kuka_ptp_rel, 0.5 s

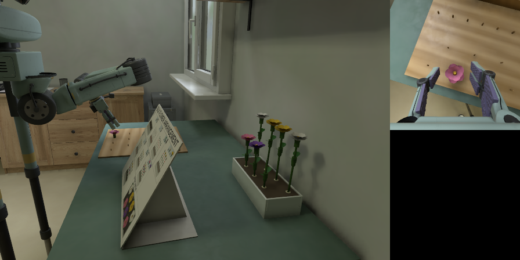R joints -11 107 -92 131 -101 94 126, 417 385 88, 45 13 -88, 28 -96 0, 66. Torso joints 612. Base. Camera 566 -929 465, 20 93 -31, 98 -21 2

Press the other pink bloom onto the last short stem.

PTP_REL {A1 -0.95, A2 -1.46, A3 -3.23, A4 0.07, A5 -2.91, A6 -1.07, A7 1.33}
